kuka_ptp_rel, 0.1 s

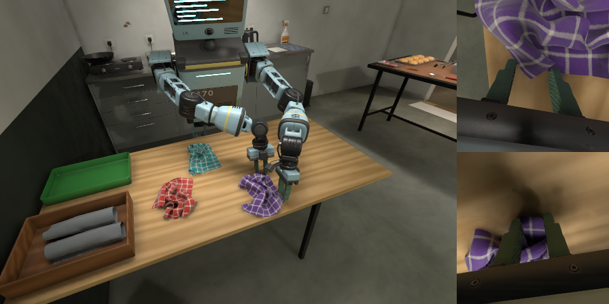R joints 106 -16 -105 52 -103 70 -108, 548 136 21, 24 1 -97, -3 100 0, 27. L joints 97 17 -77 46 -107 72 -63, 693 180 21, 18 -11 -98, -98 0 -18, 42. Torso joints 424. Base. Camera 1256 -131 681, -80 14 -59, 20 98 -4

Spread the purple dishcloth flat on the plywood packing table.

L: PTP_REL {A1 -0.09, A2 -0.02, A3 -0.01, A4 -0.07, A5 -0.02, A6 -0.11, A7 -0.06}
L: GRIP(27.7)
